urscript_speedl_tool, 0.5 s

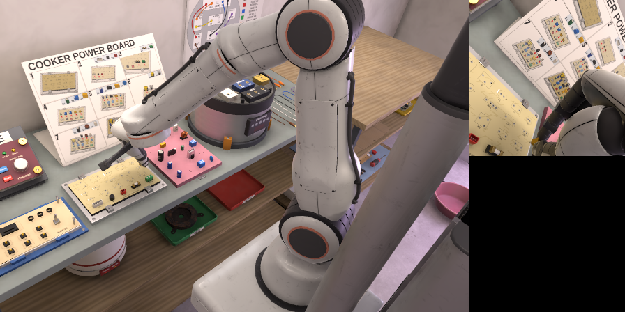R -155 708 797, 23 93 28, -64 -7 76, 0, tips 22 55 177, 23 78 178, 9 64 89, -14 60 80, -31 60 72. Base. Camera 780, 9 64 77, 99 -15 0

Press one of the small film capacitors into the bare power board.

speedl(in_tool([0.082, -0.002, 0.024, 0.00, 0.00, 0.01]), a=5)
rq_move(255)
set_thumb([0.000, 0.000, 0.000])
set_index([0.000, 0.000, 0.000])
set_middle([0.000, 0.000, 0.000])
set_ring([0.000, 0.000, 0.000])
set_little([0.000, 0.000, 0.000])
set_base([0.000, 0.000, 0.000])
